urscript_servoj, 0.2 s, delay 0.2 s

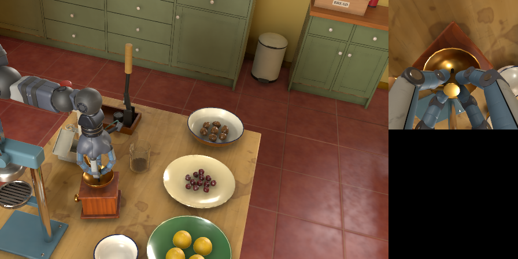R joints 42 23 81 -2 -99 67, 332 -300 163, 5 -5 -100, -30 -95 4, 15, tips 0 -18 146, 15 1 145, 0 14 144, -16 1 146. Torso joints 677. Base. Camera 174 -1194 1079, 36 69 -63, 92 -37 11
servoj([0.7369, 0.3963, 1.4108, -0.0323, -1.7336, 1.1693])
rq_move(229)
set_thumb([0.000, -0.018, 0.146])
set_index([0.015, 0.001, 0.145])
set_middle([0.000, 0.014, 0.144])
set_ring([-0.016, 0.001, 0.146])
set_torso([0.677])
set_base([0.000, 0.000, 0.0000])

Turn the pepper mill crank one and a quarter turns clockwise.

servoj([0.7270, 0.4036, 1.4104, -0.0090, -1.7439, 1.1743])
rq_move(254)
set_thumb([0.000, 0.007, 0.130])
set_index([-0.016, -0.001, 0.123])
set_middle([0.000, -0.016, 0.122])
set_ring([0.018, -0.001, 0.120])
